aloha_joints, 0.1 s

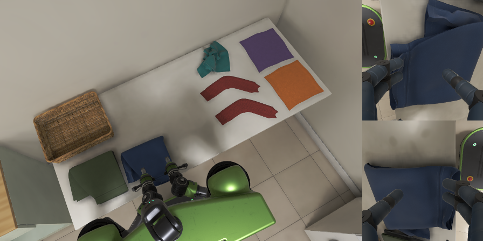R joints -54 -32 133 -50 -66 -120, 328 -78 100, 34 0 -94, -94 0 -34, 60, tips 0 -39 146, 12 38 147, -12 38 147. L joints -57 -30 132 -51 -69 -119, 325 66 100, 34 1 -94, 94 0 34, 60, tips 0 39 145, 12 -38 147, -12 -38 147. Torso joints 652. Base. Camera 26 -60 1560, 34 -12 -93, -41 -91 -3
[-0.989, -0.526, 2.309, -0.888, -1.209, -2.077, 0.47, 0.000, 0.039, 0.145, 0.012, -0.038, 0.147, -0.012, -0.038, 0.147, -0.943, -0.554, 2.323, -0.872, -1.160, -2.099, 0.47, 0.000, -0.039, 0.146, 0.012, 0.038, 0.147, -0.012, 0.038, 0.147, 0.652, 0.000, 0.000, 0.000]

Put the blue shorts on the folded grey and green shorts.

[-0.664, -0.412, 2.298, -0.582, -1.137, -2.435, 0.47, 0.000, 0.039, 0.145, 0.012, -0.038, 0.147, -0.012, -0.037, 0.147, -0.687, -0.388, 2.283, -0.591, -1.156, -2.426, 0.47, 0.000, -0.039, 0.146, 0.012, 0.038, 0.147, -0.012, 0.038, 0.147, 0.652, 0.000, 0.000, 0.000]
